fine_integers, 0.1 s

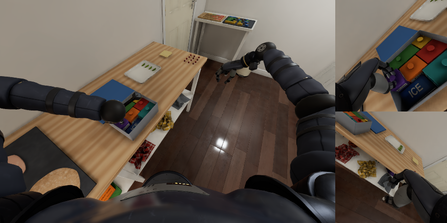R 648 -360 124, -1 2 -100, 57 82 1, 26, tips 15 26 124, 23 67 126, 7 68 125, -10 41 66, -22 39 59. L 410 218 94, 0 -1 -100, -69 -72 0, 14, tips 15 -35 124, 24 -64 125, 6 -63 125, -10 -42 56, -22 -41 51. Base. Camera 122 -3 572, 57 -3 -82, -5 -100 0
64840,-35994,12408,-9248,-29844,-165,2642,1470,2598,12433,2339,6703,12577,658,6777,12545,-1013,4072,6590,-2163,3880,5939,40998,21798,9408,29094,-11700,18,1375,1482,-3484,12422,2362,-6403,12528,631,-6314,12521,-1043,-4239,5575,-2187,-4141,5067,0,0,0

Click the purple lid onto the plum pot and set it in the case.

64825,-35999,12420,-9249,-29845,-166,2647,1478,2540,12496,2342,6697,12579,661,6771,12547,-1015,4073,6604,-2126,3855,5876,41017,21793,8095,29099,-11697,41,0,1614,-4209,12190,2298,-6044,12441,620,-5933,12367,-1067,-4267,5546,-2128,-4097,5151,12,0,1
